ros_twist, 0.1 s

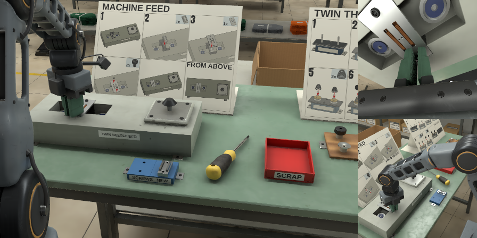R 500 74 74, -1 0 -100, -45 -89 0, 7. Base. Camera -324 -314 516, 87 13 -48, 15 -99 -1

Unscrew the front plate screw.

twist: {linear: {x: 0.000, y: 0.000, z: 0.000}, angular: {x: 0.01, y: 0.01, z: 2.25}}
gripper: {position: 0.000}
cmd_vel: {linear: {x: 0.000, y: 0.000}, angular: {z: 0.00}}
